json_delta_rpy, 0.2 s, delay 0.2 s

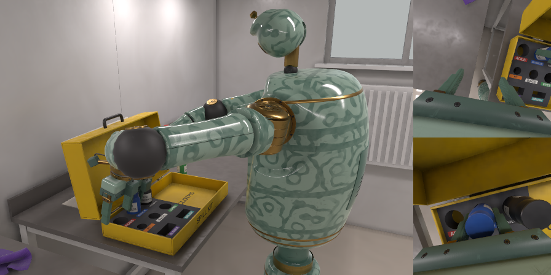R 544 94 76, 26 1 -97, -1 -100 -1, 47. L 428 318 184, 26 0 -96, 1 -100 0, 80. Base. Camera -171 1005 667, 41 -86 -30, -91 -42 -1

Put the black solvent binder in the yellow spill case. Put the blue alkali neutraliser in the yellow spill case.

{"right": {"grip": 0.53}}
